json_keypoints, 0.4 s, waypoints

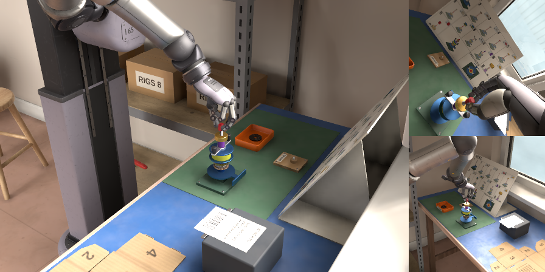R 447 -82 158, 1 -1 -100, 99 11 0, 8, tips 12 28 104, 20 49 106, 6 48 105, -8 36 47. Base. Camera 932 -831 652, -50 70 -51, 82 57 -1
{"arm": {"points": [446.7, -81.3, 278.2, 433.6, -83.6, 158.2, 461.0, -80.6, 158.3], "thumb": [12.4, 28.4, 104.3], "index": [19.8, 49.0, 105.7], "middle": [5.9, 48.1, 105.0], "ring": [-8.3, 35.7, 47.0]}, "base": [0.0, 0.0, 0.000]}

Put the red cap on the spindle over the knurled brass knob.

{"arm": {"points": [447.2, -81.2, 269.6, 432.3, -83.6, 149.6, 463.2, -80.4, 149.7], "thumb": [12.4, 25.9, 104.3], "index": [20.0, 51.4, 105.6], "middle": [6.4, 50.3, 105.0], "ring": [-8.3, 35.8, 47.0]}}
